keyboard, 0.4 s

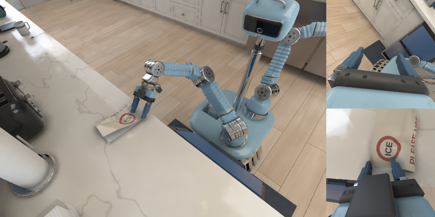R -167 662 534, -40 70 -59, -83 0 56, 55. L 910 627 690, -27 59 -76, -95 -30 10, 94. Camera 1591, -6 76 64, 100 8 0

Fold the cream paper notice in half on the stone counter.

R> a1 w1
